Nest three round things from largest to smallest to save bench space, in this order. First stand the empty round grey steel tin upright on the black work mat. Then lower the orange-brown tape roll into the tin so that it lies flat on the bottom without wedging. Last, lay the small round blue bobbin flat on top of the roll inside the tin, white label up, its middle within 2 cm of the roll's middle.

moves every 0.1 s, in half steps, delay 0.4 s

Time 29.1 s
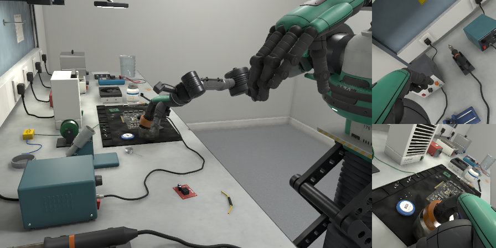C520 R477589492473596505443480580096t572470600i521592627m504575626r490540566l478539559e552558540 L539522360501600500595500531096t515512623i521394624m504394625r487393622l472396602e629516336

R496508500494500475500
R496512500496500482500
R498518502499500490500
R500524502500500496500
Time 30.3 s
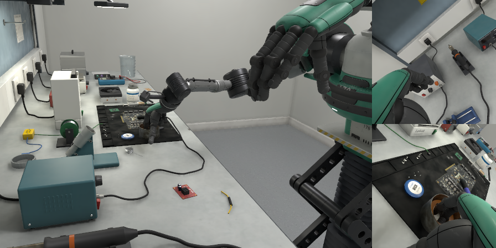C520 R477597492497600500441498581096t572470600i521592627m504575626r490540566l478539559e550558535 L539522360501600500595500531096t515512623i521394624m504394625r487393622l472396602e629516336

R502500498i500501500m500501500
R502498496i500502500m500502500
R504494496i500503500
R502484496
R502468496t483504512i501504500m500504500
R504452496t470509518i502507498m501509499
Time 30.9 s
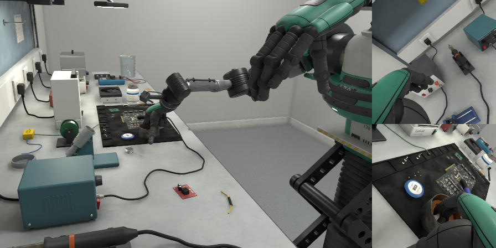C520 R477597492497600500441498581096t572470600i521591627m504576626r490540566l478539559e550558535 L539522360501600500595500531096t515512623i521394624m504394625r487393622l472396602e629516336

R504438496t473510516i502507498m501510499
R500432496t484507508i502505498m501507499
R486442501500496498500t489507505i501504499m501503500
R467456509500492498500t488509505m501505500
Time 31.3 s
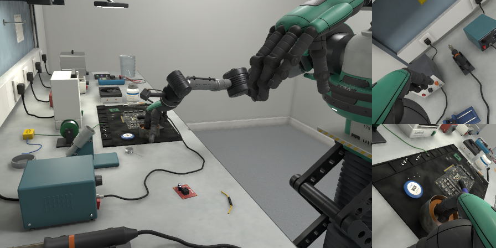C520 R477594491497600500441498581096t569471602i521594627m504579626r490540566l478539559e549557535 L539522360501600500595499531096t515512623i521394624m504394625r487393622l472396602e629516336

R440480518500488498500t483509505m501510501
R423498525498484498500t487508504
R417510526498484496500t486506502i500501499
R421512525500484498500t490504501
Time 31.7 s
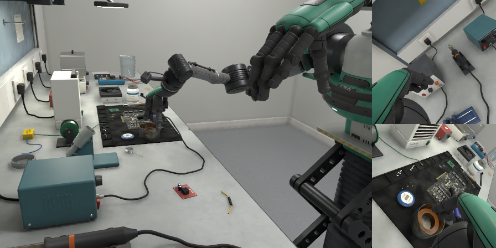C520 R477582490497600500440498580096t541482619i523597627m505589625r490540566l478539559e547553534 L539522360501600500595500531096t515512623i521394624m504394625r487393622l472396602e629516336

R438512518500488500500i500500499
R459508512500492500500t496501500i501502499
R479504506
Ri501504498
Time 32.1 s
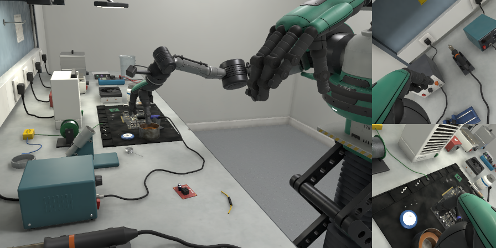C520 R461580495500600500432500573091t521493625i523598627m506598626r490540566l478539559e543548530 L539522360501600500595500531096t515512623i521394624m504394625r487393622l472396602e629516336

Ri500504498
R500498500i500504498
Ri500504498
Ri500505498
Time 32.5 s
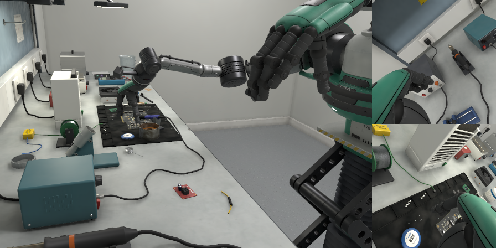C520 R454582497501600500428501570088t515494625i523595627m506599626r490540566l478539559e542546527 L539522360501600500595500531096t515512623i521394624m504394625r487393622l472396602e629516336

Rt500498500i498507498m499484497
Rt500496499i495509497m499461484
Rt500495499i493509497m500450461
Rt500496499i494508497m501464456
Rt500497499m501483469
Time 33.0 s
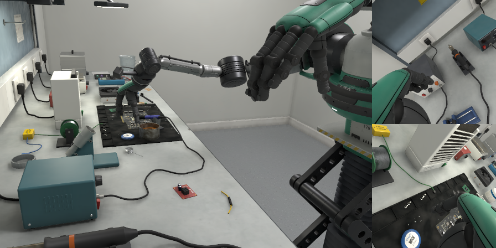C520 R453582497500600500428500570088t515494625i523595627m506598626r490540566l478539559e542546527 L539522360501600500595500531096t515512623i521394624m504394625r487393622l472396602e629516336

Rm501496488
Rm500498493
hold
R500504500t500510502i500495502
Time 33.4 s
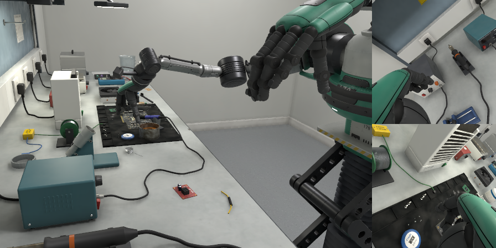C520 R453582497500600500428500570071t515489623i516604624m506546585r490540566l478539559e542546527 L539522360501600500595500531096t515512623i521394624m504394625r487393622l472396602e629516336

R500512500500498502500t500515501i500489502m500500499
R500526500t500515499i500489502e503506508
R502538502t500511495i500489499
R500544502t500510488i500490492
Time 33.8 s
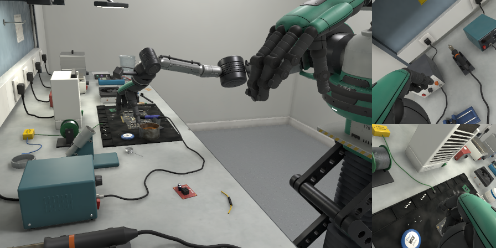C520 R453582497500600500428500570071t515488623i515606624m506543575r490540566l478539559e542546527 L539522360501600500595500531096t515512623i521394624m504394625r487393622l472396602e629516336

R500544502t500504494i500489488
R500534500t500502494i500495492
R502526500t500502495i500497493
R500514500t500507496i500496501m500500499r500500499
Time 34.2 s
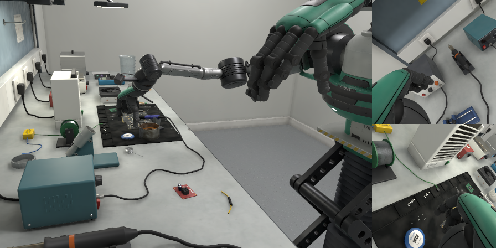C520 R453589497500600500428500569043t515508620i515589624m506543574r490540566l478539559e543548528 L539522360501600500595500531096t515512623i521394624m504394625r487393622l472396602e629516336

R500506500t500502497i500499497m500501500r500500499
Ri500500498m500500501r499500500
Rm500500501r500500501
hold
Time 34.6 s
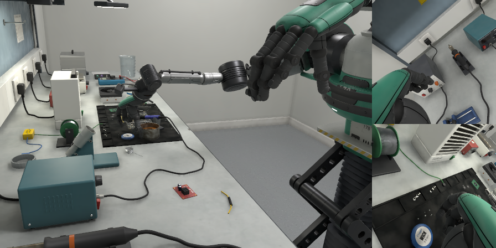C520 R453594497500600500428500569036t515511613i515582614m506543574r490540566l478539559e544550528 L539522360501600500595500531096t515512623i521394624m504394625r487393622l472396602e629516336

hold
R502504500
R502510498
R502518496
R500524496
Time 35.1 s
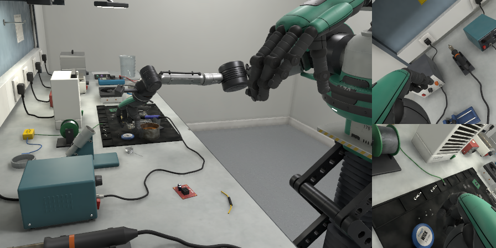C520 R453595497500600500428500569035t515513611i515581612m506544575r490540566l478539559e544551527 L539522360501600500595500531096t515512623i521394624m504394625r487393622l472396602e629516336

R500524498
R500520500
R500514500
R500508500
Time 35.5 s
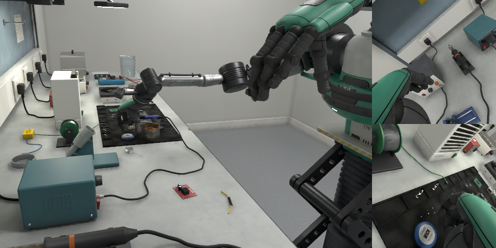C520 R454597497500600500428500569035t515513611i515581612m506544575r490540567l478539559e544551527 L539522360501600500595500531096t515512623i521394624m504394625r487393622l472396602e629516336

hold
R500502500
hold
hold
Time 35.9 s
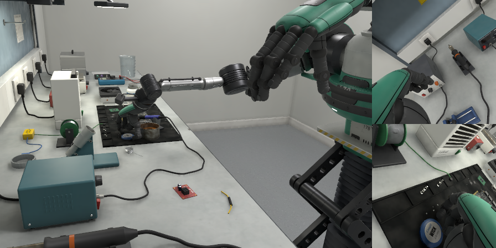C520 R453601497500600500428500569035t515513611i515581612m506544575r490540567l478539559e544553526 L539522360501600500595500531096t515512623i521394624m504394625r487393622l472396602e629516336

Rt501504496i501495496
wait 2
Rt500504498i500497499
Rt500505499i500495500
Rt501505500
Rt501504500i501495500
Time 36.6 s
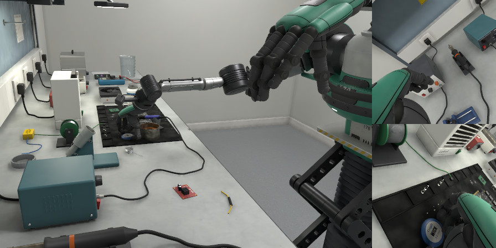C520 R453602497500600500428500569029t516516607i516577608m506544575r490540567l478539559e544553526 L539522360501600500595499531096t515512623i521394624m504394625r487393622l472396602e629516336

Rt500499500i500499499r500500499
Rt500501500i501497499m500500498r500500498l501500499
Rm500500497r500500497l501500497
Rt500503499i500497499m500500497r500500497
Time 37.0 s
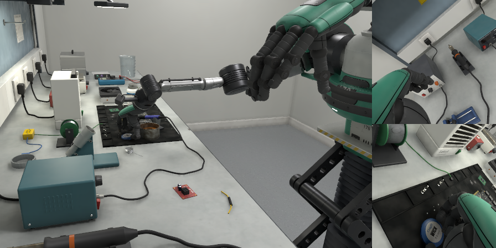C520 R453601497500600500428500569022t517521606i517573608m506544575r490540567l478539559e544553526 L539522360501600500595500531096t515512623i521394624m504394625r487393622l472396602e629516336

Rt500504499i500496499m500500497r500500497
Rt500504499m500500497r500500497l500500498
Rm500500497r500500497l500500498
Rm500500497
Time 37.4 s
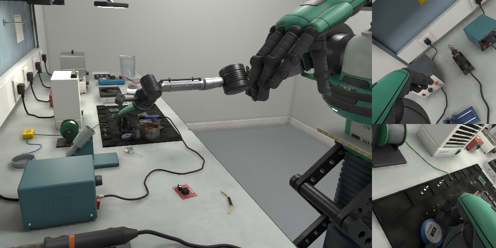C520 R453601497500600500428500569022t516521606i517571607m506544572r490540564l479539557e544553526 L539522360501600500595500531096t515512623i521394624m504394625r487393622l472396602e629516336

Rm500500497r500501498l500501498
R500498500
R500492500
R500478500m500501499r499501499
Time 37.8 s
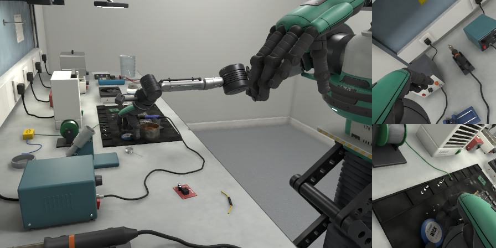C520 R453601497500600500428500569021t516521606i517571607m506544569r490540561l479540555e544553526 L539522360501600500595500531096t515512623i521394624m504394625r487393622l472396602e629516336

R502464500
R504450502
R510446503
R528454507
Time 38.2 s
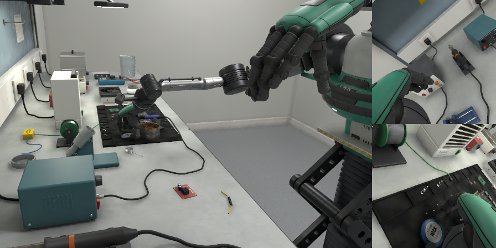C520 R453601497500600500428500569021t516522606i517571607m506544566r490541559l479540553e544553526 L539522360501600500595499531096t515512623i521394624m504394625r487393622l472396602e629516336

R547468512e512500547
R567484516e522506560
R573494519e528508563
R563502516500500498500
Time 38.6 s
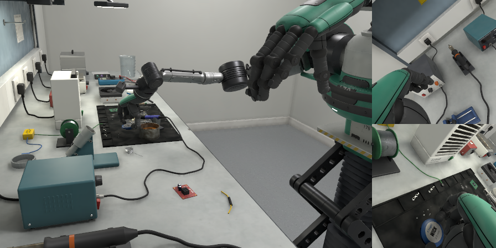C520 R455591497499600500428500569022t516522607i517572607m506545566r490541559l478541553e544551528 L539522360501600500595500531096t515512623i521394624m504394625r487393622l472396602e629516336

R543502512
R522502506
hold
hold
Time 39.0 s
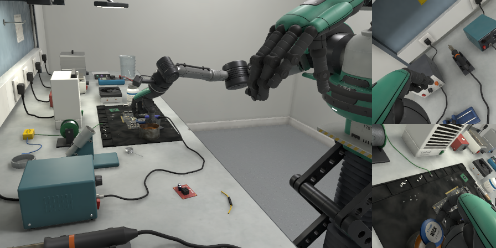C520 R468588500499600500428499569022t516522607i517572607m506545566r490541559l478541553e548551539 L539522360501600500595500531096t515512623i521394624m504394625r487393622l472396602e629516336

hold
R500504498
R502510496
R502518496
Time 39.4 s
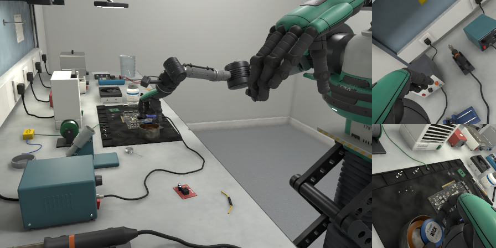C520 R472589501500600500428500569022t516522607i517572607m506545566r490541559l478541553e551552544 L539522360501600500595499531096t515512623i521394624m504394625r487393622l472396602e629516336

R502518498
R502514500
R502510500
hold
R500502500
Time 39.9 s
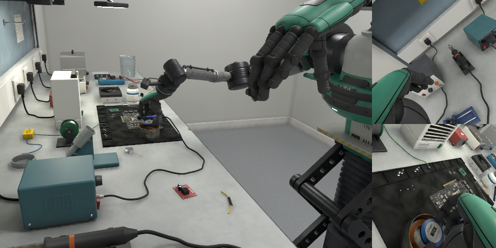C520 R472590501500600500428500569022t516522607i517572607m506545566r490541559l478541553e551553544 L539522360501600500595500531096t515512623i521394624m504394625r487393622l472396602e629516336

hold
hold
Rt500502499i500498500
Rt499500500i500499500
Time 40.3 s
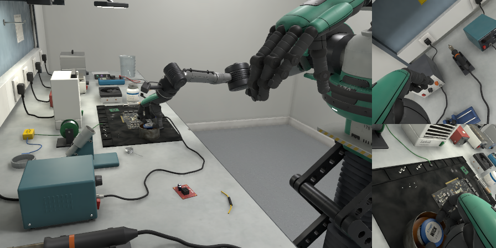C520 R472593501500600500428500569022t516522607i517572607m506545566r490541559l478541553e551554544 L539522360501600500595500531096t515512623i521394624m504394625r487393622l472396602e629516336

Rt500499500i500501500
Rt500498500i500502500
hold
hold
Rm500499503r500500502l500500502
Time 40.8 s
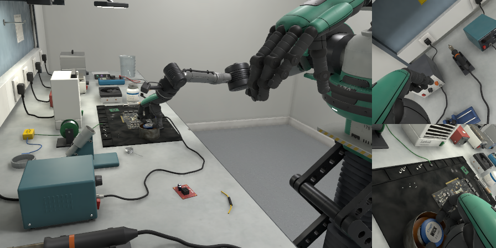C520 R472593501500600500428500569022t516522606i517572608m506545566r490541559l478541553e551554544 L539522360501600500595500531096t515512623i521394624m504394625r487393622l472396602e629516336

Rm500499505l501498503
Rm500500506l501498503
Rm500500505r500500502l501499503
Rr500500502
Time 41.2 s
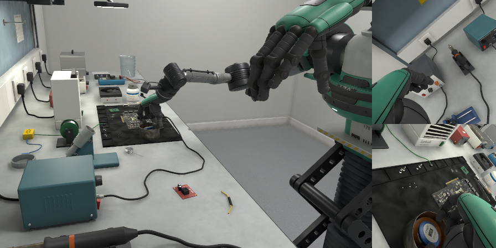C520 R472593501500600500428500569024t516520606i517574608m506545566r490541559l478541553e551554544 L539522360501600500595500531096t515512623i521394624m504394625r487393622l472396602e629516336

Rm500500502r500500502l500500502
R500496500r500500502l500500502
R500492500m500500501r500500502
R500480500r500500502
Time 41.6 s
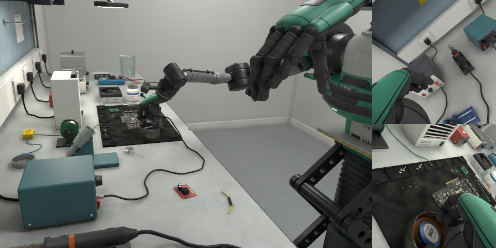C520 R472593501500600500428500569024t516520606i517574608m506544572r490541562l479539557e551554544 L539522360501600500595500531096t515512623i521394624m504394625r487393622l472396602e629516336

R502468498
R505452492r500499501
R509444485
R521446468r500499501
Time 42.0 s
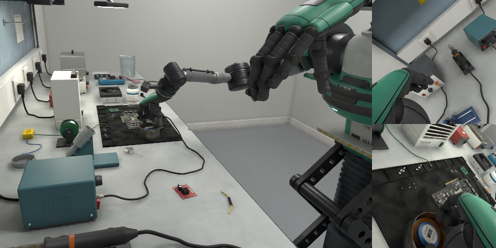C520 R472592501500600500428500569024t516520606i517574608m506544574r490541564l478539559e551554544 L539522360501600500595500531096t515512623i521394624m504394625r487393622l472396602e629516336

R535452451
R544458436e483494470
R547460426e479482470
R547462424e470448479
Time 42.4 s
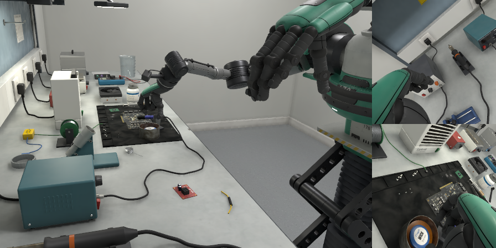C520 R473582499500600500428500569024t516520606i517574608m506544574r490540566l478539559e550552543 L539522360501600500595500531096t515512623i521394624m504394625r487393622l472396602e629516336

R543464432e469422487
R533472453e477428492
R523480468e485450493
R513492485e492476495
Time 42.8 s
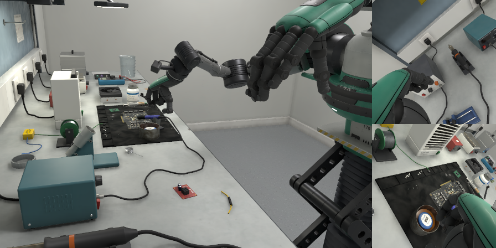C520 R482574486500600500428500569024t516520606i517574608m506544574r490540566l479539559e547550538 L539522360501600500595499531096t515512623i521394624m504394625r487393622l472396602e629516336

R505498494
hold
hold
hold
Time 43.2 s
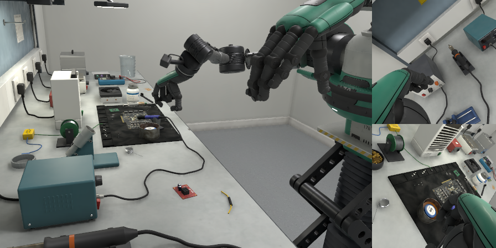C520 R488569477500600501428499569024t516520606i517574608m506544574r490540566l479539559e542537536 L539522360501600500595500531096t515512623i521394624m504394625r487393622l472396602e629516336

hold
hold
hold
hold
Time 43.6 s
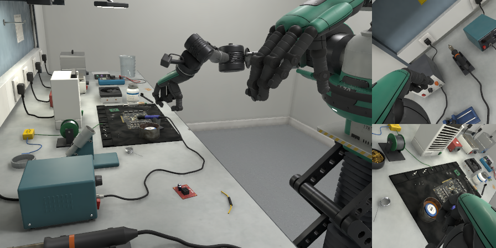C520 R488569476500600500428500569024t516520606i517574608m506544574r490540566l479539559e542536536 L539522360501600500595500531096t515512623i521394624m504394625r487393622l472396602e629516336

hold
hold
hold
hold
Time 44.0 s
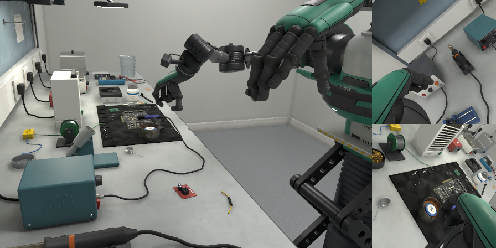C520 R488569476500600500428500569024t516520606i517574608m506544574r490540566l479539559e542536536 L539522360501600500595500531096t515512623i521394624m504394625r487393622l472396602e629516336

done
